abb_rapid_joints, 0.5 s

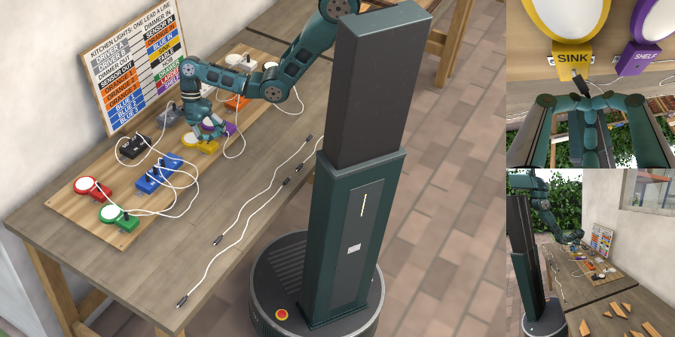R joints -54 22 80 25 -105 151, 240 292 74, -32 -48 -81, 20 -88 44, 0, tips 0 -5 136, 7 4 138, -7 4 138. Torso joints 793. Base. Camera -1083 772 1346, 64 -29 -71, -41 -91 1
MoveAbsJ [-54.0,21.7,80.5,25.5,-104.6,151.2], vmax, fine, tool0;
g_MoveTo 0.0;
Set_thumb [0.0,-5.1,136.4];
Set_index [7.0,4.0,137.9];
Set_middle [-7.2,4.2,138.1];
Set_torso [792.9];
Set_base [0.0,0.0,0.0];

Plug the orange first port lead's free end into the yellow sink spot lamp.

MoveAbsJ [-54.1,19.1,83.8,25.6,-102.8,150.6], vmax, fine, tool0;
g_MoveTo 4.1;
Set_thumb [0.0,7.4,126.6];
Set_index [-11.8,-6.6,121.0];
Set_middle [10.4,-6.4,121.1];
